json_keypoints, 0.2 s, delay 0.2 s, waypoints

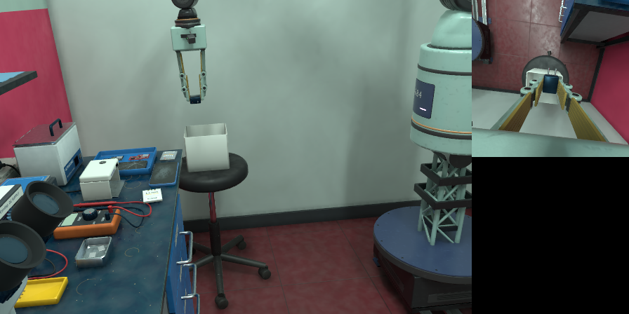R 926 -153 879, 0 0 -100, 100 0 0, 39. Base. Camera 859 1316 1214, -4 -92 -38, -100 7 -6
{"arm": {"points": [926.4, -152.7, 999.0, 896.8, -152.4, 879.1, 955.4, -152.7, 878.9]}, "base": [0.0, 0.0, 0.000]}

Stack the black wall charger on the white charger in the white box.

{"arm": {"points": [925.3, -157.5, 997.5, 902.1, -157.5, 877.5, 948.5, -157.4, 877.5]}, "base": [-0.3, 0.0, 0.000]}
